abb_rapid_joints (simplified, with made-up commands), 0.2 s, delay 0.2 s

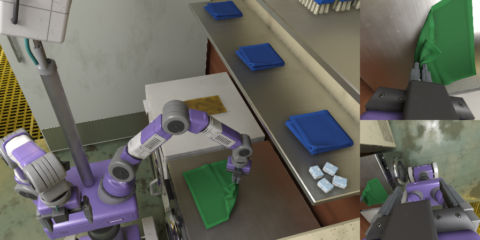R joints -62 29 -34 54 -2 111 30, 363 9 1302, 0 0 -100, 0 -100 0, 94. L joints 63 14 -15 95 -1 52 -105, 134 624 951, 0 0 -100, -48 -88 0, 7. Torso joints 202. Camera 835 198 2091, -69 17 -70, 25 97 0
T_ROB_R: MoveAbsJ [-62.0,29.3,-33.8,53.9,-1.6,111.4,29.8], v10, fine, tool0;
T_ROB_R: g_MoveTo 94.0;
T_ROB_L: MoveAbsJ [62.5,14.1,-15.4,95.1,-0.8,51.7,-105.3], v10, fine, tool0;
T_ROB_L: g_MoveTo 7.4;
Set_torso [202.0];

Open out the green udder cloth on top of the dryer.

T_ROB_L: MoveAbsJ [61.6,22.9,-17.4,80.6,2.6,57.8,-90.0], v300, fine, tool0;
T_ROB_L: g_MoveTo 8.1;
